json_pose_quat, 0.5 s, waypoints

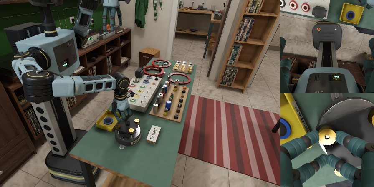R 503 -212 103, 0 0 -100, 87 -50 0, 17, tips 19 -16 130, 19 16 130, -19 5 126, -19 -5 126. L 412 0 510, 0 0 -100, 0 -100 0, 112, tips 19 66 131, 19 -66 131, -19 -66 131, -19 66 131. Base. Camera 702 -811 680, -14 82 -56, 98 19 3
{"right": {"position": [0.503, -0.212, 0.103], "rotation": [0.000, 0.866, 0.500, -0.001], "gripper": 0.017, "thumb": [0.019, -0.016, 0.130], "index": [0.019, 0.016, 0.130], "middle": [-0.019, 0.005, 0.126], "ring": [-0.019, -0.005, 0.126]}, "left": {"position": [0.412, 0.000, 0.510], "rotation": [0.001, -1.000, 0.000, 0.000], "gripper": 0.112, "thumb": [0.019, 0.066, 0.131], "index": [0.019, -0.066, 0.131], "middle": [-0.019, -0.066, 0.131], "ring": [-0.019, 0.066, 0.131]}, "base": [0.000, 0.000, 0.000]}

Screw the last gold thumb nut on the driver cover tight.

{"right": {"position": [0.494, -0.199, 0.104], "rotation": [0.001, 0.996, 0.086, 0.001], "gripper": 0.002, "thumb": [0.018, 0.000, 0.123], "index": [0.019, -0.012, 0.115], "middle": [-0.019, -0.009, 0.117], "ring": [-0.019, 0.009, 0.117]}}
